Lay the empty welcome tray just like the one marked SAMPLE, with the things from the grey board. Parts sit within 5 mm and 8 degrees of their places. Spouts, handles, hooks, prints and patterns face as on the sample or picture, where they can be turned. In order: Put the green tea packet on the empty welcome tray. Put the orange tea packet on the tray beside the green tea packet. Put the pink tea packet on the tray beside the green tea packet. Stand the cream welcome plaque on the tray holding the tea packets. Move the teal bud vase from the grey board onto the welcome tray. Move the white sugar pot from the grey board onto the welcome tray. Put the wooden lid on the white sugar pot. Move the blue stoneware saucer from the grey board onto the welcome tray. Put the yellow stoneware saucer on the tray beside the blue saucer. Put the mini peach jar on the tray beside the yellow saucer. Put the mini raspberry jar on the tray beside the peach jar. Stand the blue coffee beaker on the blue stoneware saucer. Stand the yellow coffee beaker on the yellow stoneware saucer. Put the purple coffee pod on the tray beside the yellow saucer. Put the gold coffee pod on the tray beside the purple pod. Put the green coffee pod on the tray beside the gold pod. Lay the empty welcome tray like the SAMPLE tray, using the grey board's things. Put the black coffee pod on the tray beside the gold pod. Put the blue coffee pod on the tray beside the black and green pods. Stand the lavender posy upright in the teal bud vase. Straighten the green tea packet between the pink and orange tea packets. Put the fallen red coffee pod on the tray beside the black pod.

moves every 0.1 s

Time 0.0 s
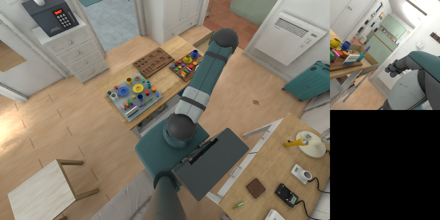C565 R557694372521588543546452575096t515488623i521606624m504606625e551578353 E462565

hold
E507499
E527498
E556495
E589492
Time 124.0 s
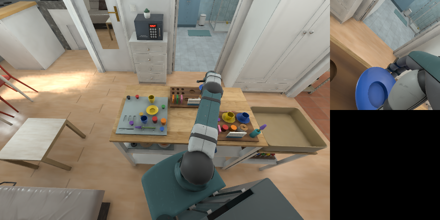C553 R588694459509600496522502598092t515492624i521599624m504599625e552605355 E476553

R509523502501501499500
R501513500
hold
hold
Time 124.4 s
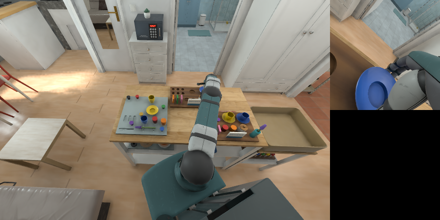C553 R589699459509600497522501598092t515492624i521599624m504599625e553612356 E476553

hold
R500499500499500500500
R500500501497499500500
R500500501496499500500
R500501501497499501500
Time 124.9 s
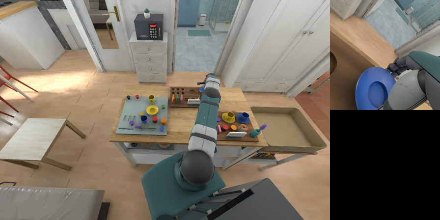C553 R589699460509599494521503598092t515492624i521599624m504599625e553615356 E476553

R500503501
R500507500499500500500
R500509500
R500509500
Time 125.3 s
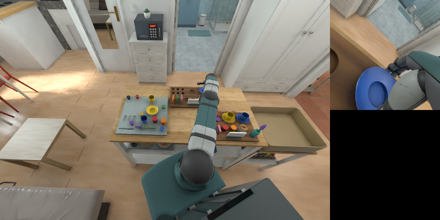C553 R589702460509599492521506598092t515492624i521599624m504599625e553621356 E476553

R500505500
hold
Rt500510502m500499501
hold
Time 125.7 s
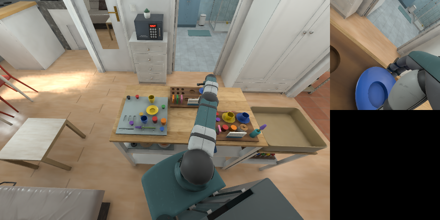C553 R589703460509599492521506598093t515492624i521599624m504600626e553622356 E476553

R500500500t500508501i500494501
Rt500503501i500498501m500500499
Rt500499500i500501500m500501499
Rt500497500i500503500m500504500
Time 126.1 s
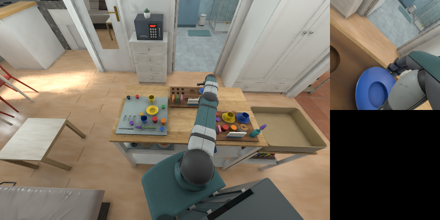C553 R589703460509599492521506598095t515490624i521600624m504600625e553622356 E476553

Rt500497499i500505500m500506500
Ri500507499m500506500
hold
Ri500501500
